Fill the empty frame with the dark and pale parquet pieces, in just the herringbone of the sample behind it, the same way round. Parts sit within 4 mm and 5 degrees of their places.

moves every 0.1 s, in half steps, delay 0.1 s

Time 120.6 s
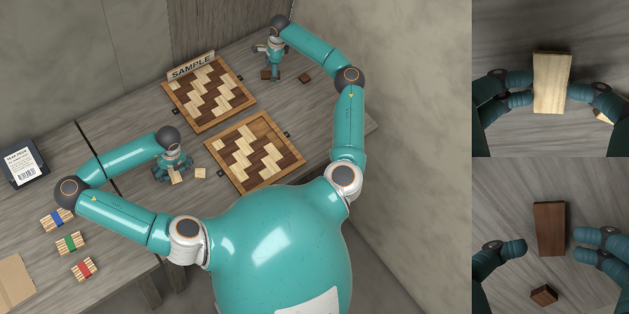C561 R552846530501600500494500600044t500469630i512530631m488530631e603786476 L468852425500600500591500541030t500525630i512478631m488478631e408792381

Lt500502499i500502500m500501500
Lt500500498i500501499m500501499
Lt500498498i500502499m500502499
hold
L500498500t500497499i500503499m500503499
L500484500
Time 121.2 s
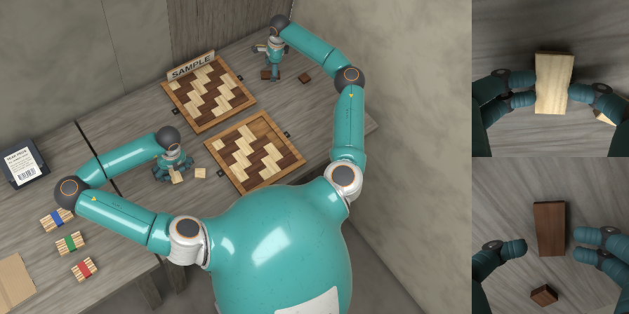C561 R553846530501600500494500600044t500469630i512530631m488530631e603786476 L468852425500600500591500541029t500525629i512479630m488479630e408792381

L504470501t500497499m500503499
L514460504t500496499i500503499m500503499
L527460511500498500500t500495499i500504499m500504499
L544468520500494500500e524482550
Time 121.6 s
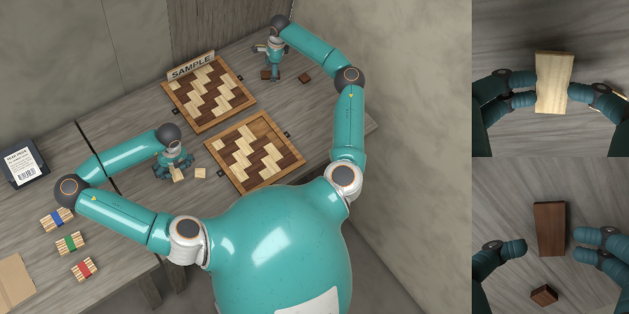C561 R552846530501600500494500600044t500469630i512530631m488530631e603786476 L470845426500600500591500541029t500525629i512479630m488479630e409789384

L564478526t500494498i500505499m500505499
L582488533500496500500
L592498535500494500500
L597500538500494500500
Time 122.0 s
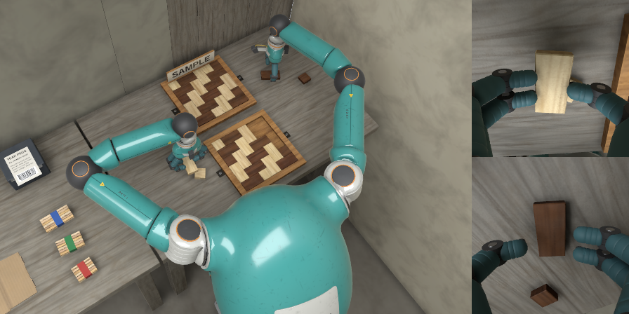C561 R553846530501600500494500600044t500469630i512530631m488530631e603786476 L488842433500600500589500545028t500525630i512480631m488480631e420788402

L597500538500494500500
L597500538500494500500
L597500538501496498500e586494565
L599500539501496498500
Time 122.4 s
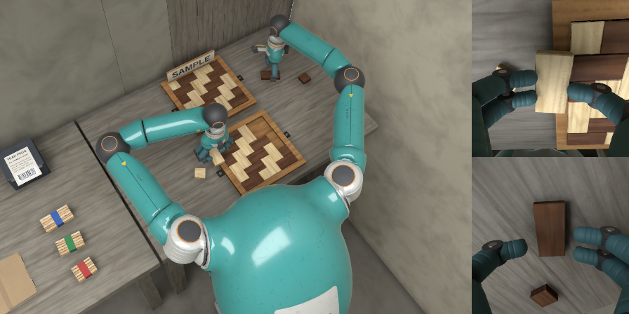C561 R552846530501600500494500600044t500469630i512530631m488530631e603786476 L506842441500600499587501548028t500525630i512480631m488480631e438788419

L597500538501494498500
L597502538
L597502538501496498500
L598502537500494500500
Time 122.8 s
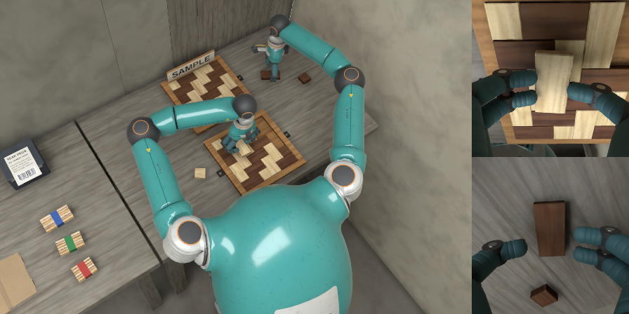C561 R552846530501600500494500600044t500469630i512530631m488530631e603786476 L530842451500600499586500552028t500525630i512480631m488480631e459788429

L595502537502494501500
L584506532503496499500
L570510528501496498500
L549512521501496498500
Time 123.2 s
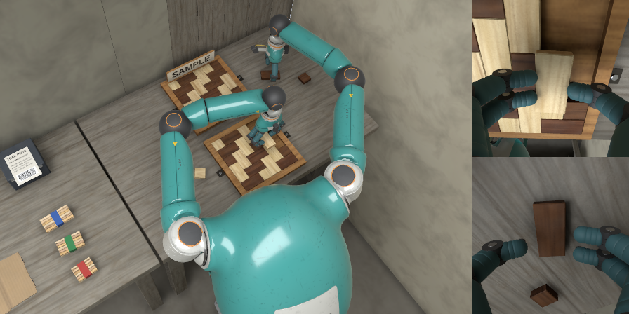C561 R553846530501600500494500600044t500469630i512530631m488530631e603786476 L549843458499600499583501555028t500525630i512480631m488480631e479788433

L533512512501496498500
L516508506
hold
L500500500
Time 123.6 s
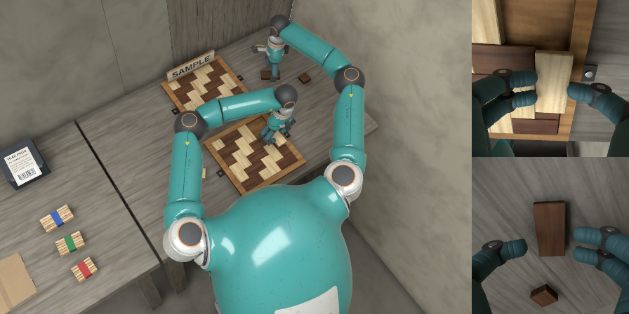C561 R552846530501600500494500600044t500469630i512530631m488530631e603786476 L553845460500600499582500557028t500525630i512480631m488480631e483789433

hold
L500500500501500498500
L498504503506500494500
L495508504511500488500
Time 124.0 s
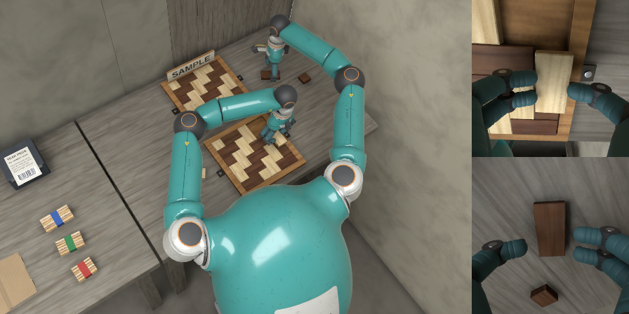C561 R553846530501600500494500600044t500469630i512530631m488530631e603786476 L553845460502600502582498557028t500525630i512480631m488480631e482789433

L494510501507500490500
L498510499
R500500500 L497506498
L495502497
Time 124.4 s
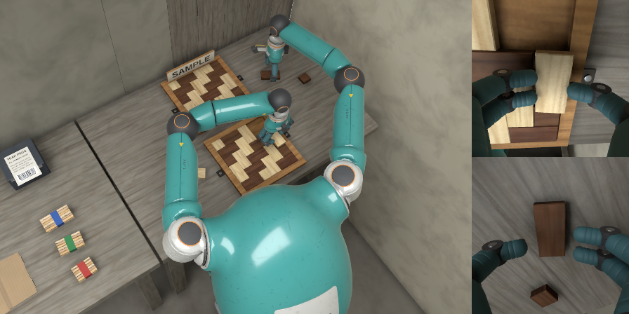C561 R553846530501600500494500600044t500469630i512530631m488530631e603786476 L552847460506600505582492556028t500525630i512480631m488480631e478791433

L497500498499500502500
R499502502 L500500500497500505500
R500512500 L502502501494500508500
R500524500t500501500i500497500m500497500 L503504502493500510500
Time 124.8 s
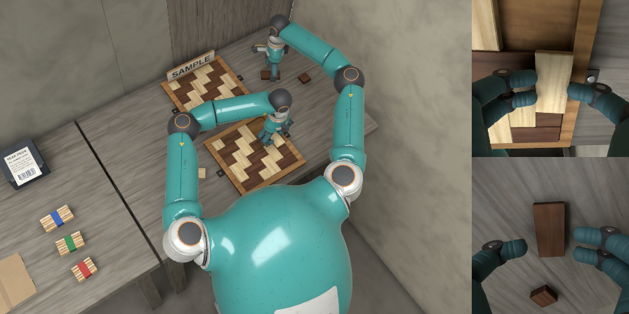C561 R552847530501600500494500600044t500469630i512530631m488530631e603787476 L552847460503600502582496557028t500525630i512480631m488480631e480791433

R500526500t500502500 L503508499
R500520500t500503500i500495500m500495500 L502508497
R498514499t500506500i500495500m500495500 L502506497
R498510499i500495500m500495500 L503504495t500495498i500504498m500504498
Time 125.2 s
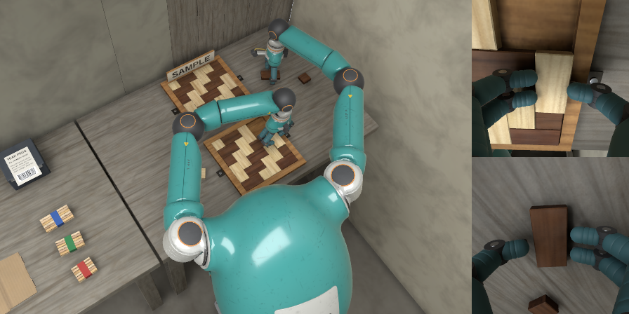C561 R552851530501600500494500600035t500473630i512525631m488525631e603789476 L553849459500600500582500557028t500525630i512480631m488480631e482791433

Ri500495500m500495500 Lt500498499i500501499m500501499
Rt500503500i500495500m500495500 L500502500t500501500i500499500m500499500
Rt500498499i500499499m500499499 Lt500502500i500497500m500497500
Rt500500498i500499499m500499499 Lt500504500i500496500m500496500
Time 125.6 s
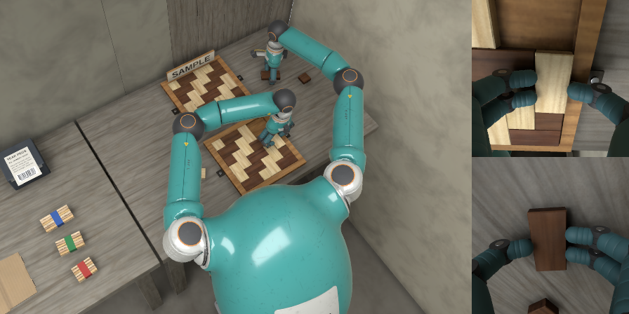C561 R552852530501600500494500600030t500474630i512522631m488522631e603789476 L553849459500600500582500557030t500526630i512479631m488479631e482791433

Rt500502498i500498499m500498499 Li500494500m500494500
Rt500502499i500498499m500498499 Lt500501500i500496500m500496500
Rt500503499i500496499m500496499
R500496500 L498498499t500502500i500496500m500497500
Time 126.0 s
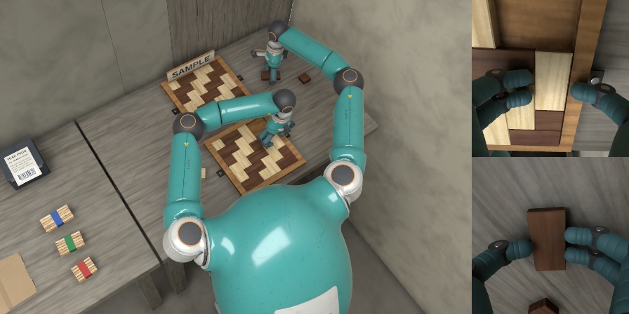C561 R552852530501600500494500600029t500474629i512521630m488521630e603789476 L553849459500600500582500557038t500528630i512474631m488474631e482791433

R500484500 L496490499500504500500t500503500m500496500
R499470497t500504499 L489484495500508500500
R497458486500494500500t500505499i500497499m500497499 L473480487500514500500
R496458473500488500500i500496499m500496499 L455480477499518502500
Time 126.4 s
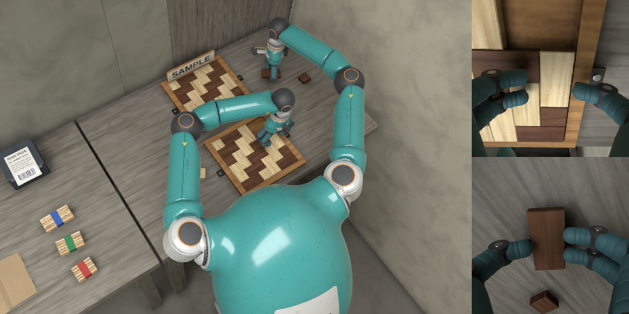C561 R552846529501600500493500600028t500475629i512520630m488520630e604787476 L550846458500600501586499551044t500531630i512471631m488470631e479790433

R493468457500484500500t500506498i500495499m500495499 L433484467499520502500
R489480437500482500500e534478489 L420490458500520500500
R486490421498482499500 L412496456500518500500
R485496411497482501500 L412498456499520502500
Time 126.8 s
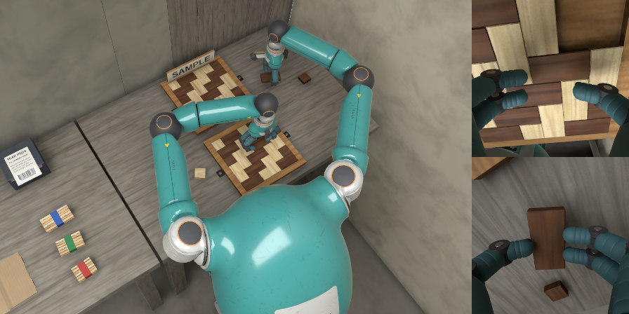C561 R549841513501600500478500598028t500475630i512520631m488520631e611782473 L531844448500600501593499537044t500531630i512470631m488470631e461789430

R486498406499480502500 L412498456497520501500e410496466
R486500406500480500500 L415500455497520501500
R483500407498480499500 L414500457499518502500
R483502407497482501500 L412502456499518502500
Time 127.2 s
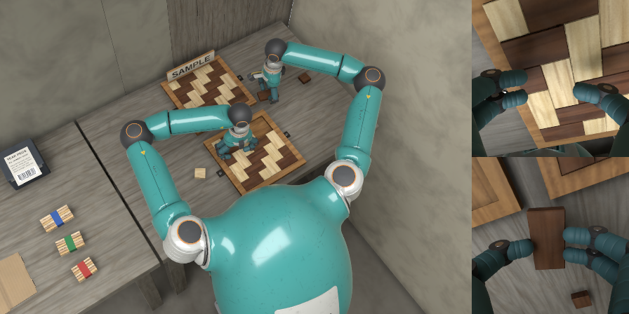C561 R546841493501600500464500593028t500475630i512520631m488520631e617780471 L512844438500600500597500523044t500531630i512470631m488470631e442789421

R486502406497482501500 L412502456499520502500
R486504409498480499500 L416502456497520501500
R487508419498480499500e496490499 L425504462497518501500
R487510433497482501500 L436508469499518502500
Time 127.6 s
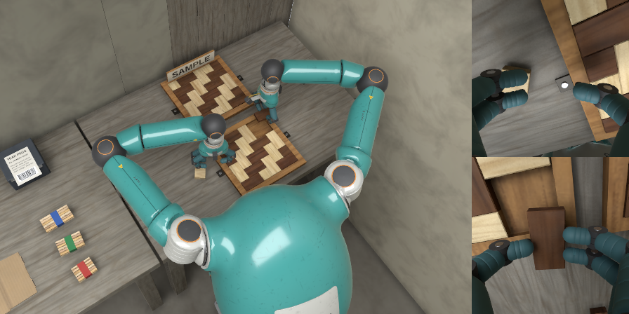C561 R543842474501600500451500587028t500475630i512520631m488520631e617779471 L495844429500600500600500508044t500531630i512470631m488470631e425790408

R491510453499486502500 L457510478499516502500
R496512471500488500500 L473508487499512502500e479494474
R499508487 L487504494e492492487
L496500499500502500500e498498496
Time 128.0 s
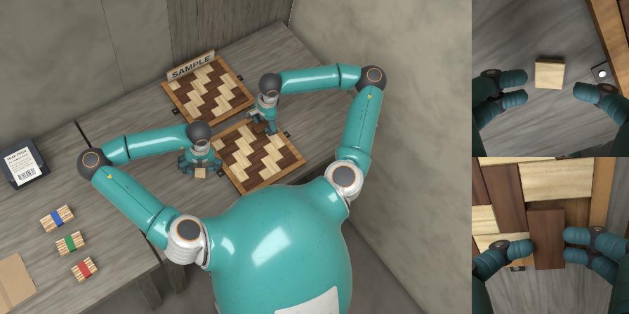C561 R542844469501600500445500583028t500475630i512520631m488520631e616779471 L490846426500600499600500501044t500531630i512470631m488470631e419790401

hold
hold
hold
hold
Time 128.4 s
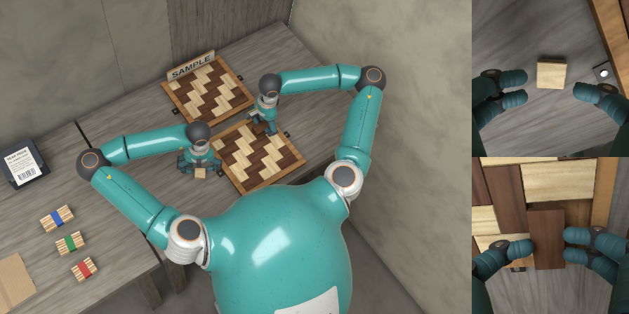C561 R542844469501600500445500584028t500475630i512520631m488520631e616780471 L489846427500600500600500501044t500531630i512470631m488470631e419790401

R498506499499500497500
R498512499502500494500
R498512499503500495500
R499510497
R498506496
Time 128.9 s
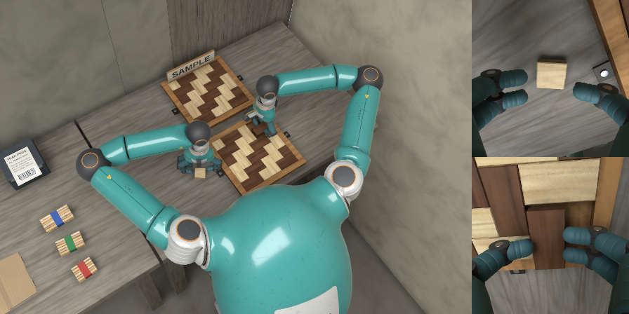C561 R542846469504600501445501584028t500475630i512520631m488520631e614780472 L489846427500600499600500501044t500531630i512470631m488470631e419790401

R495502497
hold
R498500499498500503500 L500502500
R500502500497500505500 L502514501
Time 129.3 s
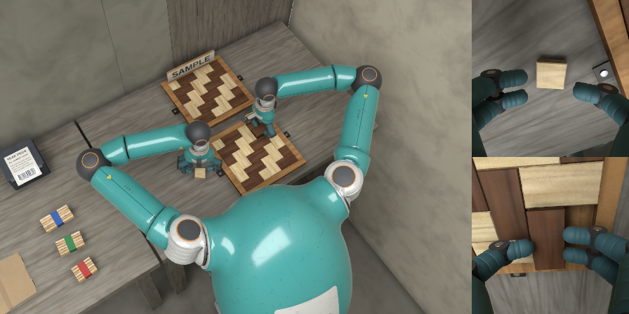C561 R542846468504600501445501584028t500475630i512520631m488520631e614781472 L490846427500600499600500501044t500531630i512470631m488470631e419790401

R500504500497500505500 L503524499t500497500i500503500m500503500
R501508498 L500526500t500495499i500502499m500502499
R502510497 L500522500t500495500i500504500m500503500
R502508497 L500514500t500495500i500505500m500505500
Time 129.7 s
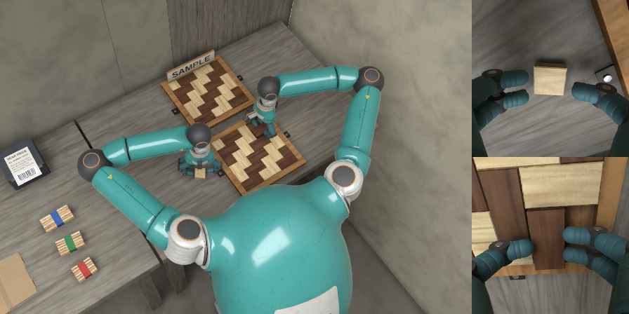C561 R542848468501600499445501583028t500475630i512520631m488520631e615782472 L490850427500600499600500501039t500528629i512472631m488472631e419793402

R502504497t500505498i500496498m500496498 L500508500i500505500m500505500
Rt500502499i500499499m500499499 Li500505500m500505500
R498502499t500499500i500501500m500501500 L500502500t500498500i500505500m500505500
Rt500497500i500502500m500502500 Lt500503500i500501500m500505500
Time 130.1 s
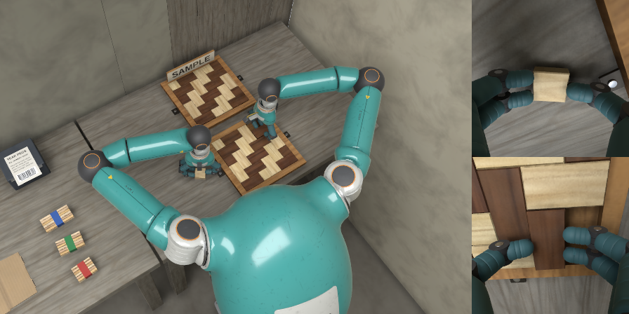C561 R542848468501600499445501583028t500475630i512520631m488520631e616782472 L490852427500600499600500501030t500524630i512477631m488476631e419794402

Rt500496500i500504500m500504500 Lt500501499i500501499m500501499
Ri500506500m500506500 Lt500498499i500502499m500501499
Rt500499500 Lt500497499i500502499
Lt500496499i500503499m500502499
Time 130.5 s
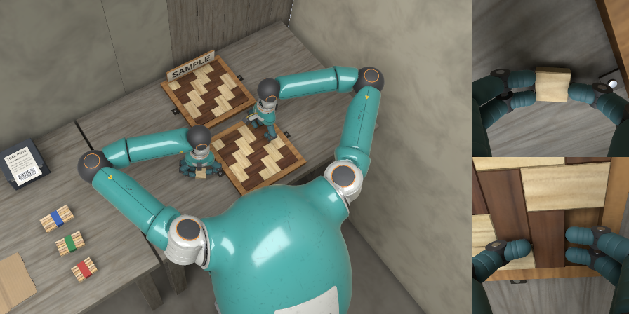C561 R542849468501600499445501583037t500471630i512525631m488526631e615782472 L490852427500600499600500501030t500525629i512478630m488478630e419794402

R502498501t500499500i500503500m500503500 L500498500
R502492504t500497500i500504500m500504500 L500486500
R506484509500498500500 L502470501500502500500i500504499m500502500
R518480524i500502499 L508460510500512500500t500496499m500503500
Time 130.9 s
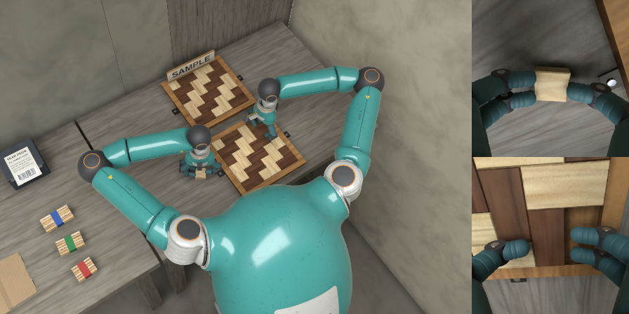C561 R543847468501600499444501583043t500469630i512529631m488529631e616781472 L490849427500600499600500500029t500524629i512479630m488478630e420792402

R530480542 L518458519500522500500i500505499
R544484560 L533468534500528500500t500494498m500504499
R553490576500498500500 L544480546500532500500
R558496582e541500482 L557490559500534500500
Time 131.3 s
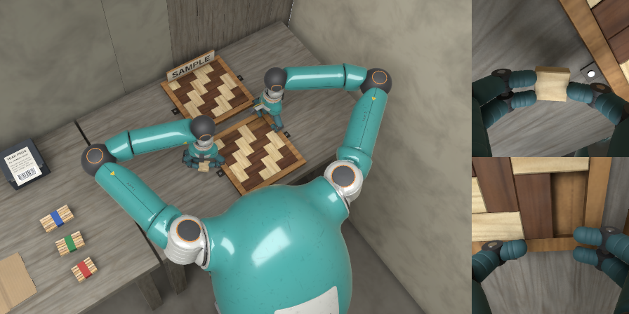C561 R550844478501600499444501583044t500468630i512530630m488530631e624781469 L495842432500600500599500484029t500524630i512479631m488479631e426790409

R560500583500498500500e533498483 L565496568500536500500i500506497
R560500583e526498486 L568498572500536500500
R558500582502498501500 L566500571500536500500
R558500582 L568500572503536499500
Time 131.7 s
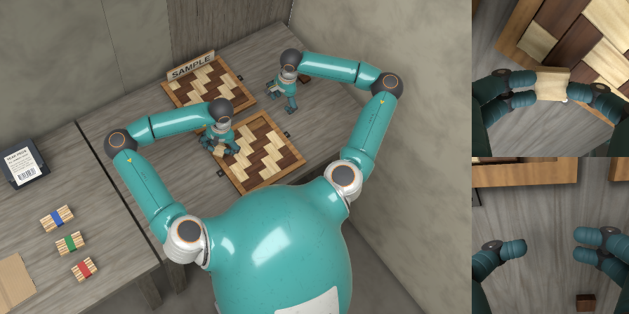C561 R564843499500600499443501582044t500468630i512530630m488530631e630781466 L510841449499600499589500455028t500524630i512479631m488479631e442791422

R558502582501498498500 L569502570503534499500
R558502582501498498500 L568502572501534498500
R557504581 L566504571501536498500
R550506572 L559508563503536499500
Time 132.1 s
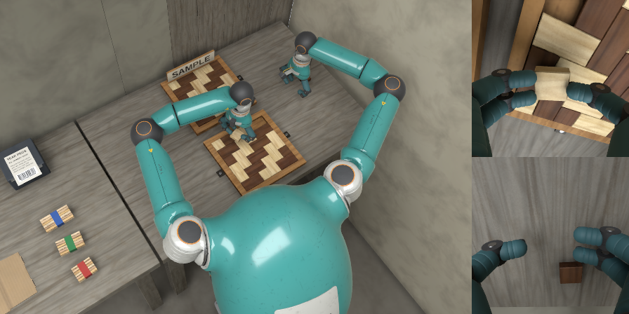C561 R575844515500600499442501581044t500468630i512530630m488530631e630783466 L523842462500600499576499436028t500524630i512479631m488479631e460791430

R542508559503498499500 L549510552503534499500
R529508543 L535512538503528499500
R518508527 L522510524503522499500
R508504513 L511506512500514500500
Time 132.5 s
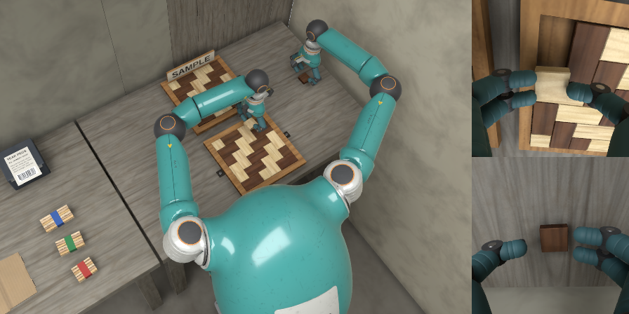C561 R584846527500600499441501581044t500468630i512530630m488530631e628785468 L533845473499600500558500418028t500524630i512479631m488479631e471792432

R504502505500500500500
hold
hold
L500506500509498504500
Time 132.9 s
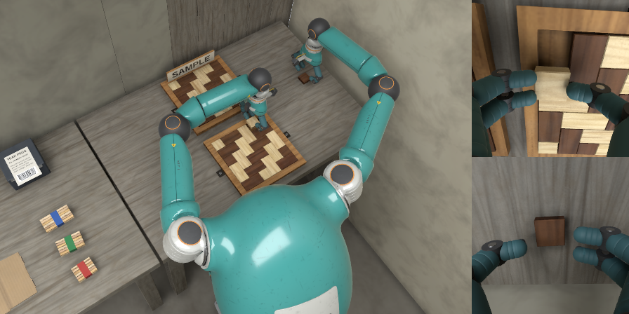C561 R584846527500600499441501581044t500468630i512530630m488530631e628786468 L534845474499600499556500417028t500524630i512479631m488479631e472792432

L501512498514498507500
L501512498511500505500
L501510498
L501508496
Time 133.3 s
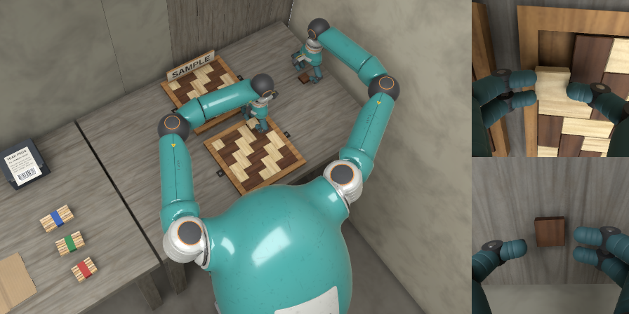C561 R584846527500600499441501581044t500468630i512530630m488530631e628786468 L534847473496600507556508418028t500524630i512479631m488479631e471792432

L502502494
L502500497498498499500
L500500500495498497500
R498510499 L499502502492500494500
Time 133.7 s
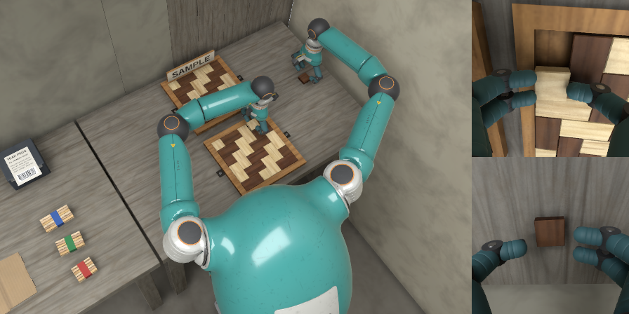C561 R584846527500600499441501581044t500468630i512530630m488530631e628786468 L534848473496600506557507418028t500524630i512479631m488479631e471793432

R499520497501500498500t500503500i500497500m500497499e502496497 L499504502492502494500
R501524498t500504499i500499500m500498499e501498498 L497508501493500496500
R500520500t500505500i500497500m500496500e503508499 L497508498
R500516500t500505500i500495500m500495500e500506500 L497506498500500500500
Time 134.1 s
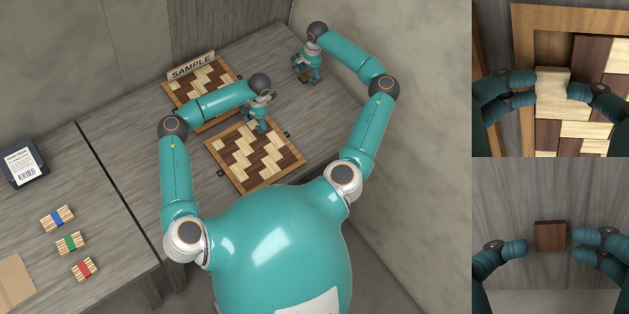C561 R584850527501600500441501581040t500471629i512528630m488528630e628786468 L534849473500600500557500418028t500524630i512479631m488479631e470795432

R500508500m500495500e500500500 L497504498t500495498i500504498m500503499
R500504500i500495500m500495500 Lt500498500i500502500m500501500
Rt500502500i500495500m500495500 L499500502t500501500i500499500m500499500
Rt500502500i500495500m500495500 Lt500503500i500498500m500498500
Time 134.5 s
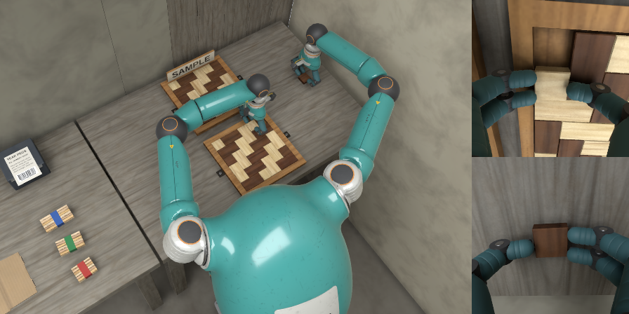C561 R584851527501600500441501581029t500475630i512522630m488522631e628786468 L533850473500600501557501418029t500524630i512479631m488479631e470795432

Rt500503500i500495500m500495500 L500500500t500504500i500496500m500496500
Rt500500499i500499500m500499500 Lt500504500i500495500m500495500
Rt500502498i500498499m500498499 Lt500502500
Rt500503497i500498498m500498498
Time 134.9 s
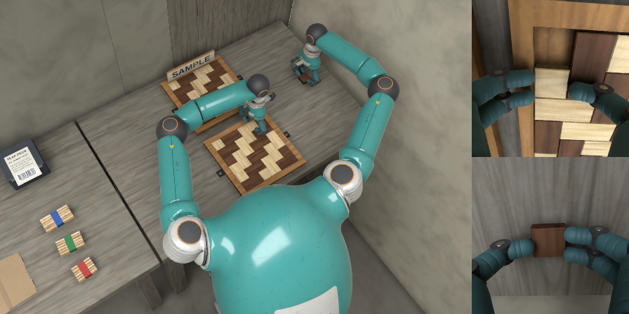C561 R584851527501600500441501581028t500475630i512521631m488521631e628786468 L533850472500600501557501418036t500528630i512475631m488475631e470795432

R501498498t500506498i500496499m500496499 L500498500t500503500i500496500m500496500
R501484498i500496499m500495499 L496492499
R497468498i500495499 L488484497
R489460491i500495498m500495498 L471480493
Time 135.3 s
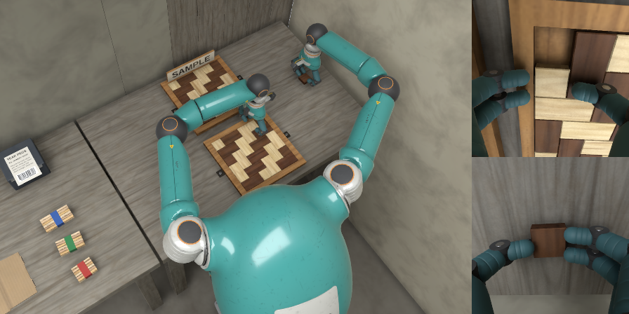C561 R584849527501600500441501581028t500475630i512521631m488521631e628785468 L533848472500600501557501418043t500531630i512471631m488471631e469794432

R481462478 L453478488
R468470464 L430480482
R456478451500502500500 L413482478
R443490438 L406482476
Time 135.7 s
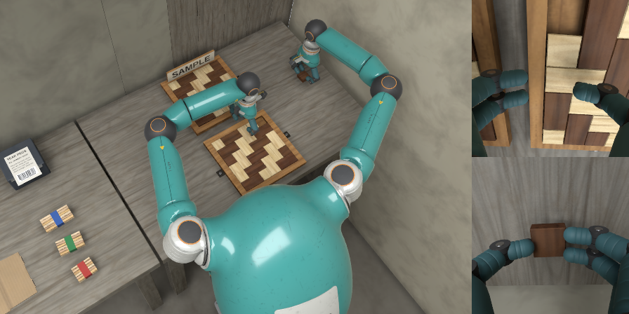C561 R579842521501600500441501581028t500475630i512521631m488521631e629782466 L521844469500600501557501418044t500531630i512471631m488470631e455792428

R437498429 L406480476497500501500e419488463
R435500425 L407478477e424484459
R435498425e489486502 L408478475e426484453
R435500425499502502500 L408478475e431490452
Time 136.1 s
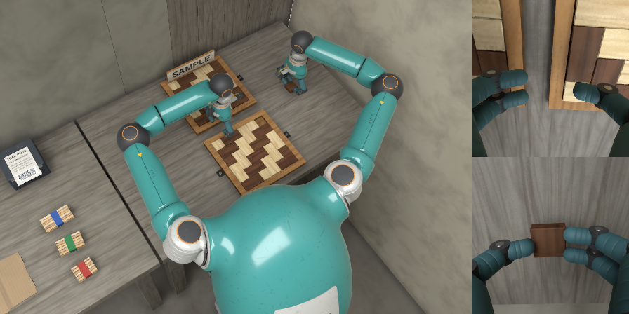C561 R565841506501600501442500581028t500475630i512521631m488520631e628781467 L500839464500600500557500418044t500531630i512471631m488470631e438789419

R435500425 L407478477e437494451
R435502425 L407480477e438490444
R437502429498502499500 L412478477
R444508436 L420478480
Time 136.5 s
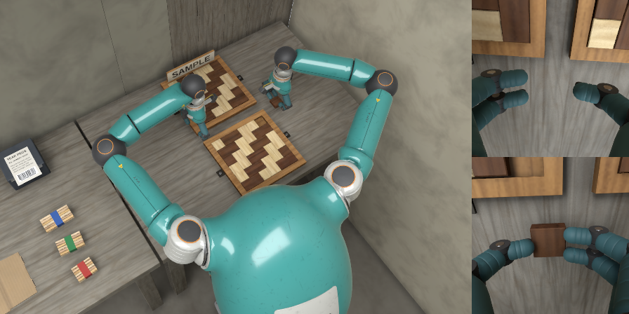C561 R551841489501600501443500582028t500475630i512521631m488520631e621779469 L480834458500600500557500418044t500531630i512471631m488470631e424787407

R455514446 L435482483
R468512462 L455482489
R479510477 L471490493
R491506489499500502500 L485496497
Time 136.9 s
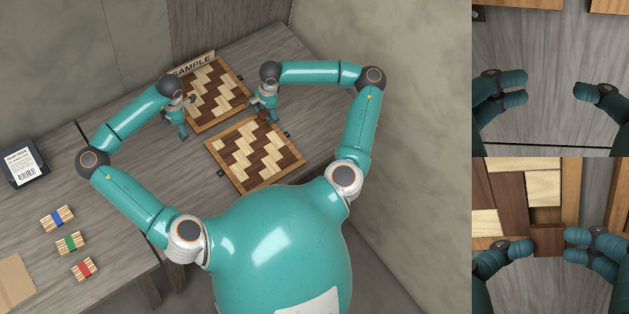C561 R542843479501600500443501582028t500475630i512521631m488520631e615780472 L467831455500600500557500418044t500531630i512471631m488470631e419786399

hold
hold
hold
R497506501511502498500
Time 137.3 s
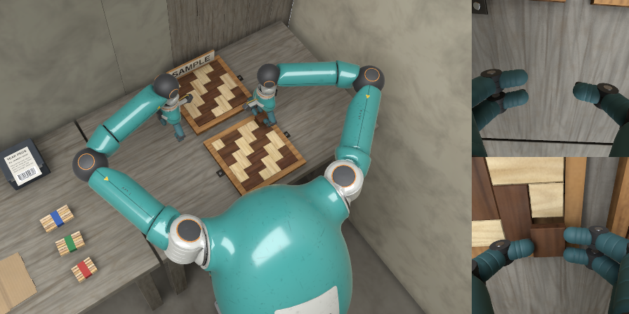C561 R542844478501600500443501582028t500475630i512521631m488520631e615780472 L466830455500600500557500418044t500531630i512471631m488470631e418786399

R497512501522502496500
R498512499517500497500
R499510497
R499506494
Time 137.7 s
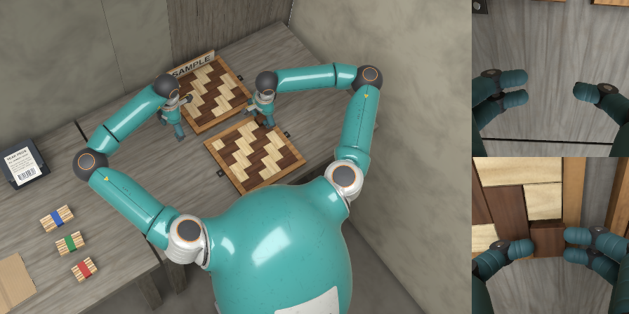C561 R541846478503599510444493582028t500475630i512521631m488520631e614780472 L466830455500600500557500418044t500531630i512471631m488470631e418786399

R498502492
R499500494497500501500
R498500499492500502500
R501502503486500503500
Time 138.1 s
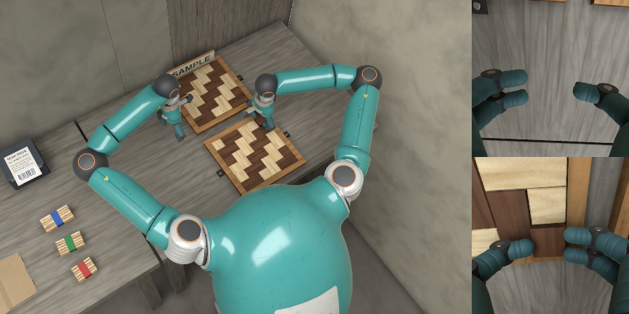C561 R541847477503600509444494582028t500475630i512521631m488521631e614781472 L466830455500600500557500418044t500531630i512471631m488470631e418786399

R501504503483500503500
R501508503
R502510501t500505498i500496498m500496498
R500508500t500502499i500499499m500499499
